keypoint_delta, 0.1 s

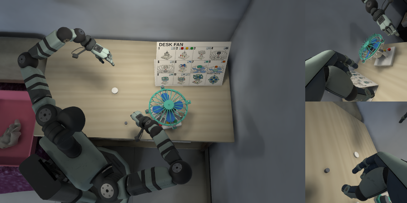R -15 1429 444, -5 100 5, -61 -7 79, 18, tips 13 18 104, 13 60 105, 5 37 62, -9 34 56. L -165 1281 712, 32 94 -13, -85 35 39, 35, tips 13 -7 105, 13 -72 105, 5 -37 63, -8 -34 55. Base. Camera 1580, 5 93 37, 100 -5 0

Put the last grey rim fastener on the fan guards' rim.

R459537527511499490503502496t500498500i500502500m500500501r500500500 L465491534510499495508495496t500499500i500499500m500500500r500500499 B500500500
